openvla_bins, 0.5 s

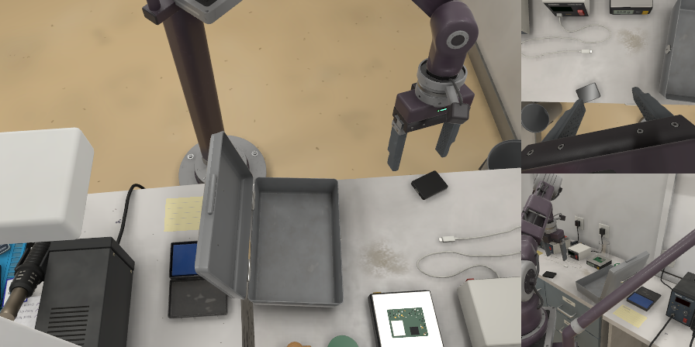R 287 -33 792, 8 65 76, -96 26 -12, 86. Camera 824, -4 -50 -87

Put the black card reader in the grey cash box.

170 143 181 130 115 105 199
